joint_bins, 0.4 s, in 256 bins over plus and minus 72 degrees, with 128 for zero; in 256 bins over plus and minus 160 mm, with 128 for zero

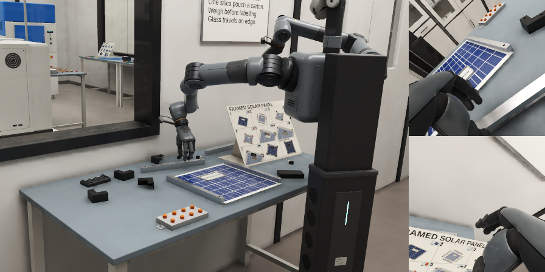R joints 99 42 -63 98 -109 94 -105, 502 60 426, 0 0 -100, 100 0 0, 96, tips 17 -13 122, 29 106 123, 6 107 125, -18 107 121. L joints 55 70 -83 74 112 -92 -154, 442 459 54, 0 0 -100, 96 28 0, 42, tips 16 -17 124, 26 -76 125, 6 -76 124, -13 -40 67. Torso joints 729. Base. Camera -1398 855 620, 94 -25 -24, -25 -97 4

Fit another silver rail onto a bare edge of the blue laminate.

128 128 128 128 128 128 128 255 128 128 128 128 128 128 128 128 128 128 128 128 128 127 128 126 128 128 128 100 128 125 128 128 130 128 128 129 128 128 128 128 128 128 128 128
